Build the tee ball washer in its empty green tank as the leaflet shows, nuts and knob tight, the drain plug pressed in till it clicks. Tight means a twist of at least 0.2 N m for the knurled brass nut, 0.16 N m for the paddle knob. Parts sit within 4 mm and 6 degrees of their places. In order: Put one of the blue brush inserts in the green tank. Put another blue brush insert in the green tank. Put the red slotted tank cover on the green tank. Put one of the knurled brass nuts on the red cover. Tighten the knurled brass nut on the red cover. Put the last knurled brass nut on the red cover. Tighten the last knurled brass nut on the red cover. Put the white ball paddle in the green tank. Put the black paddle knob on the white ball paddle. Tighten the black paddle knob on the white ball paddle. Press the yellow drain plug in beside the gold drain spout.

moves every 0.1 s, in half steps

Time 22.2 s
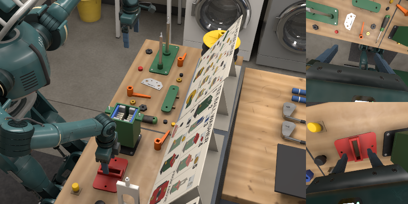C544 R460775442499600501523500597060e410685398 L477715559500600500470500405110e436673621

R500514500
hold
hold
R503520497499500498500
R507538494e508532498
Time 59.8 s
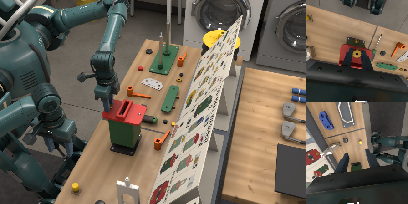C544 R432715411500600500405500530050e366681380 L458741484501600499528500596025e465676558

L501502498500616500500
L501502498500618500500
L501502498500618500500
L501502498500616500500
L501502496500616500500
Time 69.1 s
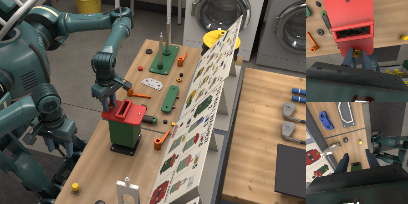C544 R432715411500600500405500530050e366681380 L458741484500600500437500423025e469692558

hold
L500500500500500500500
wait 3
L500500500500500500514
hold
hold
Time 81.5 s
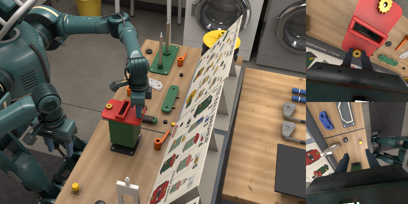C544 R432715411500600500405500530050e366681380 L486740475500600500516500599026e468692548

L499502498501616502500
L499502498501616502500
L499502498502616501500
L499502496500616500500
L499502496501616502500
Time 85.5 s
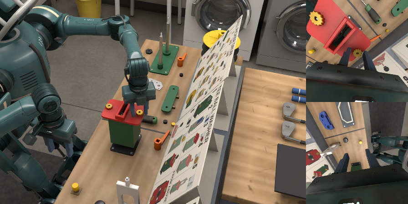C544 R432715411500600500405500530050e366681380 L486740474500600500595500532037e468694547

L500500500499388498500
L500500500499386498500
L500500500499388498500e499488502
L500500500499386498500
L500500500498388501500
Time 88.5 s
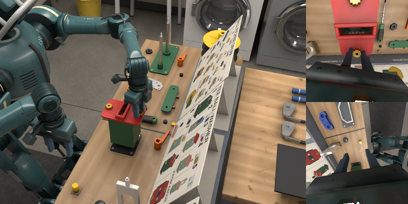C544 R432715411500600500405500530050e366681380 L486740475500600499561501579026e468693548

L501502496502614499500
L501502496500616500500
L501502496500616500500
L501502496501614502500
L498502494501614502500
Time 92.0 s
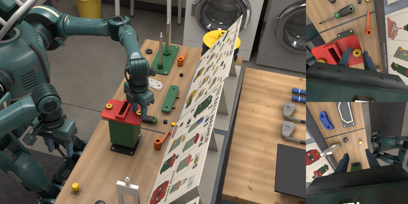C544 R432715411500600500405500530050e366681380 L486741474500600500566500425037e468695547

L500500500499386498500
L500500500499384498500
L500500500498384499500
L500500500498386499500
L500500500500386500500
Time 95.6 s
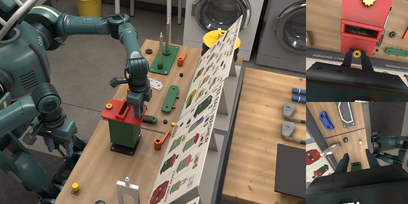C544 R432715411500600500405500530050e366681380 L486741475500600499544500590025e468693548

L501500498501616502500
L501500496502616501500
L501500496500614500500
L501500496500616500500
L501500496500614500500
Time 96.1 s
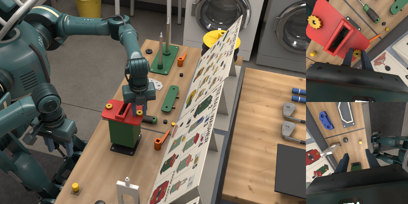C544 R432715411500600500405500530050e366681380 L486741475500600501600500507025e468694547

L499500496499614502500
L498500494499616502500
L498500494501616502500
L497500495501614502500
L497500497501614502500
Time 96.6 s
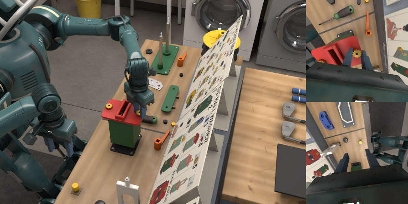C544 R432715411500600500405500530050e366681380 L487741475501600500557500418025e468695547

L497500497501616504500
L497500497501616504500
L497502497502614501500
L497502497502614501500
L495502497502616501500
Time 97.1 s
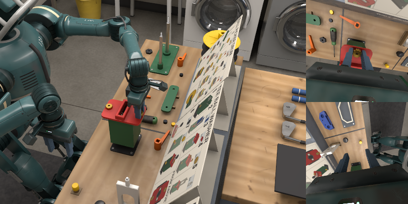C544 R432715411500600500405500530050e366681380 L487741475501600500458500409025e468696547

L496502499502616501500
L498502499502590501500
L498502499502546501500
hold
hold
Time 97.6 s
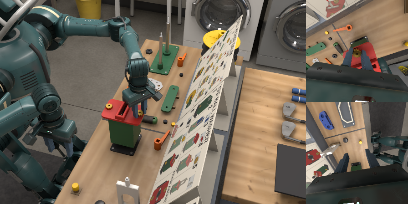C544 R432715411500600500405500530050e366681380 L487741474500600500419500442025e468696547

hold
L498500501502500499512
hold
hold
hold
L500500500500474500500
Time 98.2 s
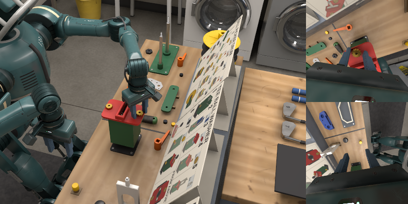C544 R432716411500600500405500530050e366681380 L486741474500600500418501442037e468696547

L500500500500430500500
L500500500500398500500
L500500500499386498500
L500500500499386498500
L500500500498386499500
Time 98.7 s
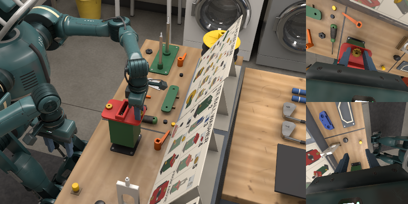C544 R432715411500600500405500530050e366681380 L486741474500600501479501402037e468695547

L500500500498386499500
L500500500499384498500
L500500500500384500500
L500500500500386500500
L500500500499386498500
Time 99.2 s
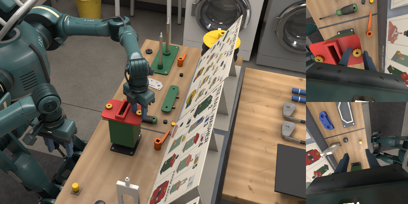C544 R432716411500600500405500530050e366681380 L486741474500600500580501440037e468695547

L500500500499386498500
L500500500498386499500
L500500500498384501500
L500500500500384500500
L500500500500386500500e499490502
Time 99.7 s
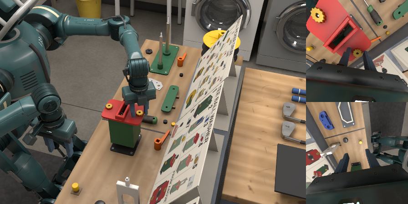C544 R432715411500600500405500530050e366681380 L486741474499600500592501539037e468695547

L500500500499386498500
L500500500499386498500
L500500500500386500500
L500500500500386500500
L500500500499384498500
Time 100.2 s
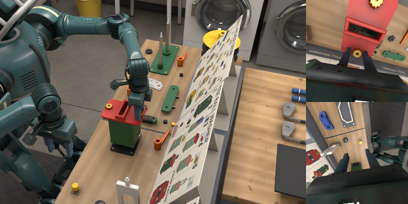C544 R432716411500600500405500530050e366681380 L486741474500600500513500599037e468693547

L500500500499386498500
L500500500499384498500
L502500499500386500500
L500500500500386500500
L500500500499386498500
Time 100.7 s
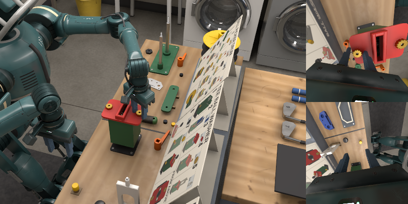C544 R432716411500600500405500530050e366681380 L486741474500600500421500561037e467691547

L500500500499410498500
L500500500500454500500
L500500500
hold
L500500500500500500463
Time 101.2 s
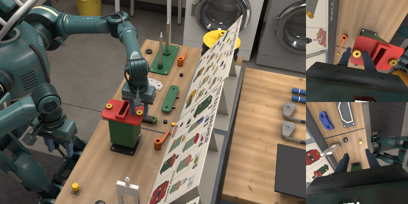C544 R432716411500600500405500530050e366681380 L486741474500600500403500525037e467691547

hold
hold
hold
hold
hold
L500500500500526500500
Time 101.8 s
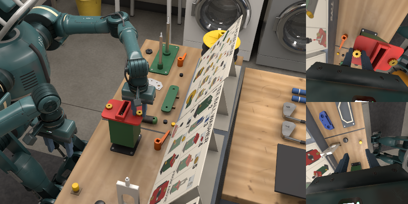C544 R432715411500600500405500530050e366681380 L486741474500600500403500524025e467691547

L500500500500570500500
L500500500501602502500
L500500500501612502500
L500500500501614502500
L502500499501614502500
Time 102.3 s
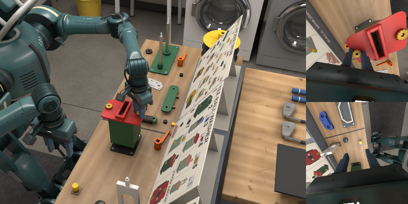C544 R432715411500600500405500530050e366681380 L486741475500600500453500588025e468692548

L502500499501616502500
L501500498501616502500
L501500498500614500500
L501500498500614500500
L501500498500616500500
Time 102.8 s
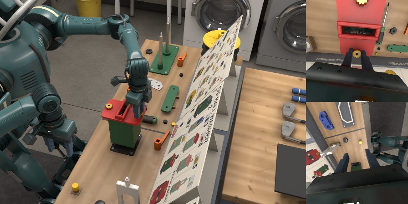C544 R432715411500600500405500530050e366681380 L486741475500600500553500585025e468694548

L501500496500616500500
L501500496500614500500
L501500496500614500500
L501502496500614500500
L499502496501614502500
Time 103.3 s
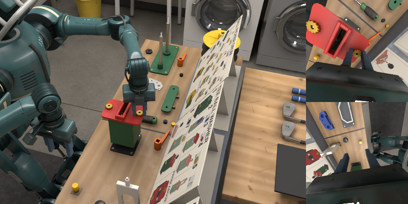C544 R432715411500600500405500530050e366681380 L486741475500600500600500498025e468695548

L498502494501616502500
L498502494501616502500
L497502495501616502500
L497502497501614502500
L497502497501616502500
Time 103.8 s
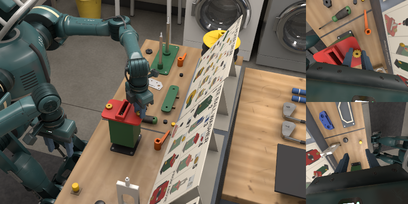C544 R432715411500600500405500530050e366681380 L487741475501600500549500413025e468695547

L497502497501616502500
L497502497503616503500
L495502497503616503500
L495502497502616501500
L496502499502614501500
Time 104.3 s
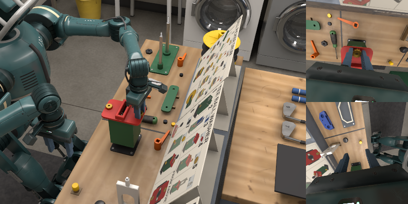C544 R432716411500600500405500530050e366681380 L487741475500600500448500414025e468696547

L498502499502590501500
L498502499502546501500
hold
hold
L498502501500500500512
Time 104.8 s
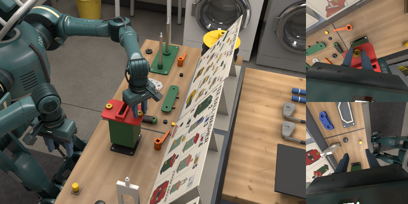C544 R432715411500600500405500530050e366681380 L487741474500600500419500442025e468696547

hold
hold
L498500499
L498500499502492499500
L500500500500456500500
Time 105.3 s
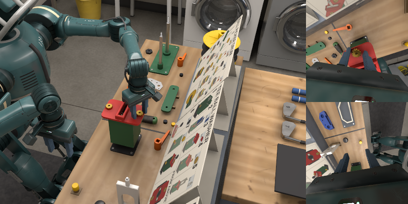C544 R432716411500600500405500530050e366681380 L486741474500600500420500440037e468696547

L502500499500416500500
L502502499499394498500
L500500500499390498500
L500500500499390498500
L502502499500392500500
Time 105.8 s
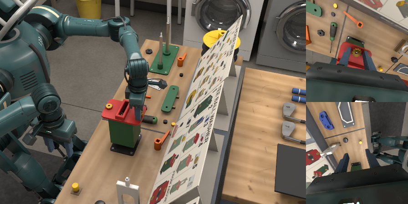C544 R432715411500600500405500530050e366681380 L486741474500600500485500401037e468696547

L502502499500390500500
L502500501499390498500
L502500501499388498500
L500500500499388498500
L500500500500390500500
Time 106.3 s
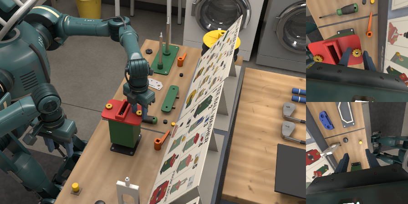C544 R432716411500600500405500530050e366681380 L486741474500600500576500434037e468695547

L500500500500392500500
L500500500499390498500
L498500501499392498500
L500500500498390499500
L500500500498390499500
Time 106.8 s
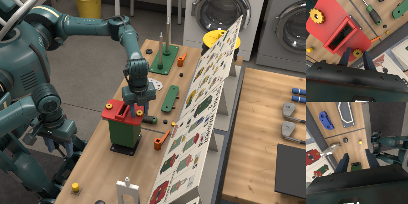C544 R432715411500600500405500530050e366681380 L486741474500600500593500537037e468695547

L500500500500392500500
L500500500500392500500e498488501
L500500500500390500500
L500500500499390498500
L500500500499390498500
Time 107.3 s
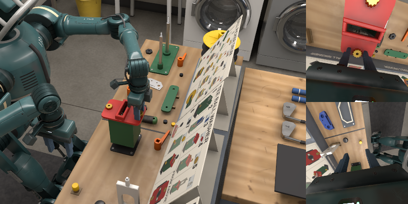C544 R432716411500600500405500530050e366682380 L486741475500600500520500598037e468693547

L500500500499390498500
L500500500500390500500
L500500500500390500500
L502500499500390500500
L500500500499398498500
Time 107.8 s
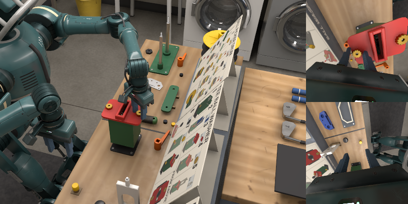C544 R432715411500600500405500530050e366681380 L486741474500600500428500570037e467692547

L500500500499434498500
hold
L500500500500496500500
L500500500500500500463
hold
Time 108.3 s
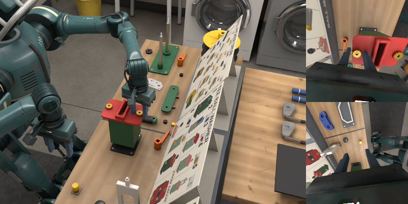C544 R432715411500600500405500530050e366681380 L486741474501600500411501546037e467691547

hold
hold
L500500500500508500500
L500500500501544502500
L500500500501584502500
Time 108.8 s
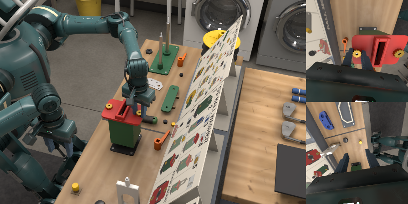C544 R432715411500600500405500530050e366681380 L486741474501600500418500557025e467691547

L500500500501604502500
L502500499501608502500
L502500499501608502500
L502500499500608500500
L501500498500608500500
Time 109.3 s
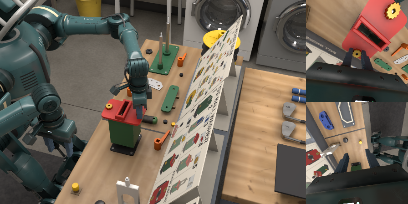C544 R432715411500600500405500530050e366682380 L486741475500600499500501600025e468693548

L501500498502610499500
L501500498502610499500
L501500498500610500500
L501500496500608500500
L501500496500608500500
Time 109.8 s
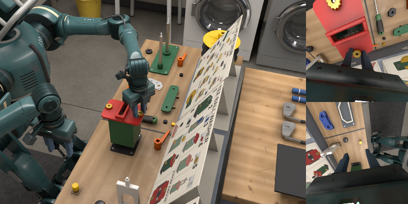C544 R432715411500600500405500530050e366681380 L486741475500600500578500563025e468694548

L501500496500610500500
L501500496500610500500
L499500496501610502500
L499500496501610502500
L498500494501608502500
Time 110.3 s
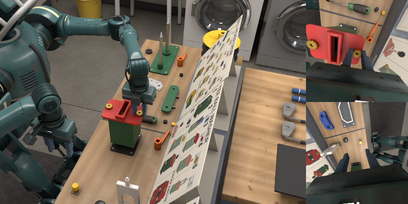C544 R432715411500600500405500530050e366682380 L487741475500600500592500461025e468695548

L498500494501610502500
L497500497501610502500
L497500497501610502500
L497500497501610502500
L497500497502608501500
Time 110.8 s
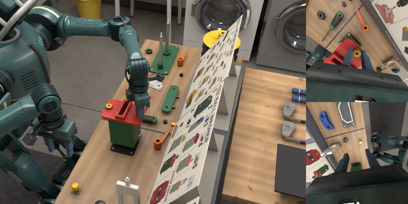C544 R432715411500600500405500530050e366681380 L486741475500600500519500402026e468696547

L499500498500584500500
L499500498500556500500
L499500498500534500500
L499500498500520500500
L499500498500510500500
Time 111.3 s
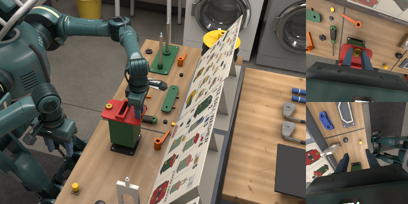C544 R432715411500600500405500530050e366682380 L486741475500600500472500404025e468696547

hold
hold
L499500498500502500514
hold
hold
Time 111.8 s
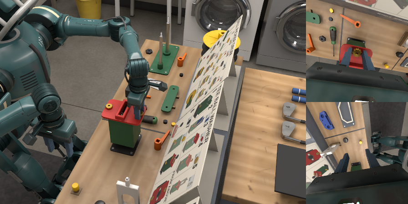C544 R432716411500600500405500530050e366682380 L486741474500600500470500405036e468696547

hold
hold
hold
R524508496500500500490 L498476509
R552516492 L498454523
R576524490 L496454555
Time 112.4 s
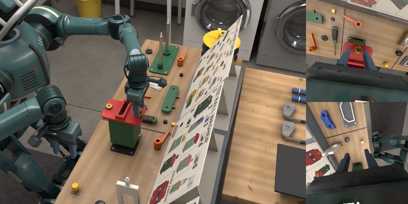C544 R437717410500600500405500530041e370681381 L486736477500600500470500405039e468694549

R588528489 L490466586
R594530487500498500500e570488522 L488472601
R598530486 L487474605e497480602
R598530486 L486476603e488472601
R598532486 L487478605e482480600
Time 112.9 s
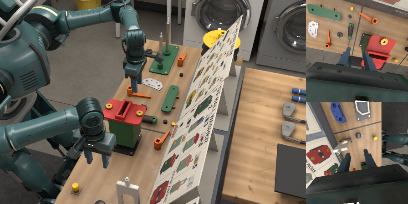C544 R458724406499600501404499529040e389679387 L484729499501600500470500405039e468689574

R593534485 L487478605
R586536487 L489476605
R560538492 L488474603e462484591
R532538496 L487476605e456484589
R510526497 L487476605501500502500e453496585
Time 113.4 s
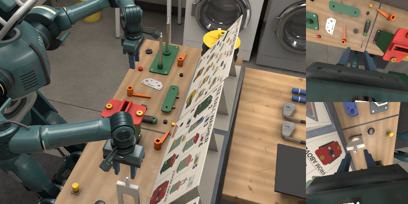C544 R479733403499600500404499529040e405683395 L481723526501600500470500405039e459686599

R502512499 L486476603e451506580
L488476603e449508572
L487478599e449514565
L491482581e456510551
L493486560
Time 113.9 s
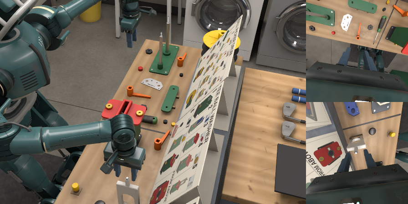C544 R479736403500600500404500529040e405683395 L478716554501600500470500405039e446689618

L496492532
R502500499 L499498511
L501500502
hold
R500504500
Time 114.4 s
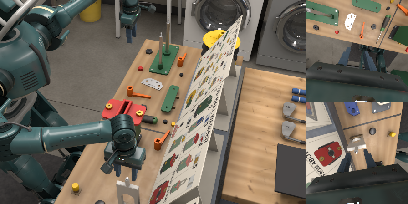C544 R479736403500600500404500529040e405683395 L477715559500600500470500405039e444689620

R501520498
R503538495
R503546497
R502544499
R500526500
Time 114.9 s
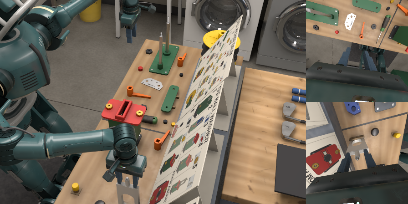C544 R480745403500600500404500529040e405687394 L477716559500600500470500405039e444689620

hold
hold
R500500500500500500460
hold
hold
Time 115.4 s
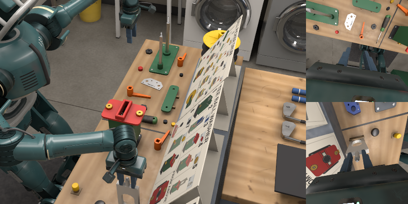C544 R480746403500600500404500529029e405688394 L477716559500600500470500405039e444689620

hold
hold
hold
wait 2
R501470504500498500500
R499442511500494500500
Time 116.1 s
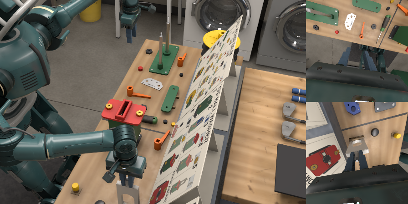C544 R480744403500600500404500529013e405687394 L477716559500600500470500405039e444689620

R496420532500482500500
R494418555500468500500
R493424572500458500500
R491434583500452500500
R492438587500448500500e511466526
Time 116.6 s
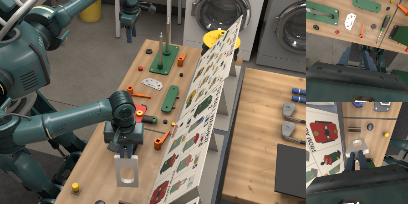C544 R478724417500600500400500500013e406678398 L477716559500600500470500405039e444689620

R492436585500446500500e513462532
R492434585500446500500
R491432583500448500500
R491432581500448500500
R491430581500448500500
